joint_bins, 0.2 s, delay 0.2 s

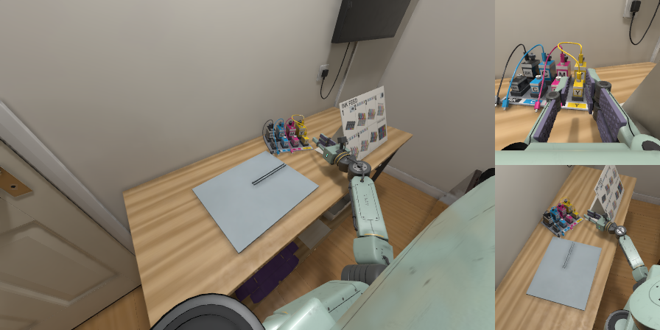R joints 106 67 -69 66 -48 32 -72, 620 -684 99, 96 -28 -4, -28 -96 2, 25. Torso joints 589. Base. Head -32 41. Camera 228 -44 526, 64 -39 -66, -52 -85 0

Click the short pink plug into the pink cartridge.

127 156 103 133 120 129 165 54 128 128 128 128 128 128
